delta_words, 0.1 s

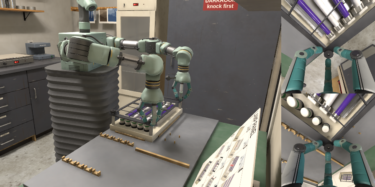R 53 396 861, 0 100 1, 94 1 -35, 36, tips 0 -26 147, 23 13 147, -22 13 146. L 239 395 1187, 0 100 0, -73 -1 68, 36, tips 0 26 147, 22 -13 147, -23 -13 147. Base. Camera 1359, 1 30 95, 100 -2 0

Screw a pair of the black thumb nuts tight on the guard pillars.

R right 0 cw 1 close 9t500504500i496498500m503498500 L up 1 near 1 cw 1 close 10t500496500i496503500m504502500 B500500500
